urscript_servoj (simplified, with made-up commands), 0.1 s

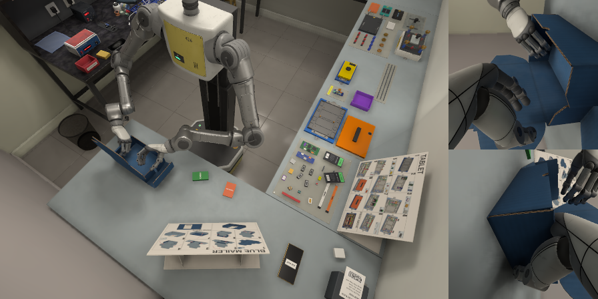R joints 17 42 -49 108 34 -25 -44, 603 -134 20, 70 8 -71, 2 99 14, 6, tips 17 42 133, 24 63 134, 7 64 136, -11 67 131. L joints 14 35 -44 120 10 -36 -33, 596 95 123, 83 -2 -56, -8 99 -15, 35, tips 14 -25 134, 25 -76 135, 6 -77 135, -11 -77 131. Torso joints 809. Base. Camera 753 657 1092, -40 -28 -87, -57 82 0
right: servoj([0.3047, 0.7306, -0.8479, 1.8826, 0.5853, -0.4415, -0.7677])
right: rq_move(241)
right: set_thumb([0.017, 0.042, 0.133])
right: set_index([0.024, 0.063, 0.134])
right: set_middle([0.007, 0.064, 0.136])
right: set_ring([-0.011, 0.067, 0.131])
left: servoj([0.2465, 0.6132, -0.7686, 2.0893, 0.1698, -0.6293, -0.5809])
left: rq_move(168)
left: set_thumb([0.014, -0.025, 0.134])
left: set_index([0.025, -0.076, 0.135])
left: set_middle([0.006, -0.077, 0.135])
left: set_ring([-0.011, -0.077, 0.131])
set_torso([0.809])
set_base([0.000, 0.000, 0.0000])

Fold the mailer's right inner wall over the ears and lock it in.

right: servoj([0.2649, 0.7006, -0.8428, 1.8253, 0.5283, -0.3501, -0.8273])
right: rq_move(255)
right: set_thumb([0.017, 0.049, 0.130])
right: set_index([0.024, 0.061, 0.134])
right: set_middle([0.007, 0.059, 0.133])
right: set_ring([-0.011, 0.066, 0.131])
left: servoj([0.3336, 0.6555, -0.7702, 2.1327, 0.3417, -0.7942, -0.5060])
left: rq_move(169)
left: set_thumb([0.014, -0.024, 0.134])
left: set_middle([0.007, -0.076, 0.135])
set_torso([0.807])
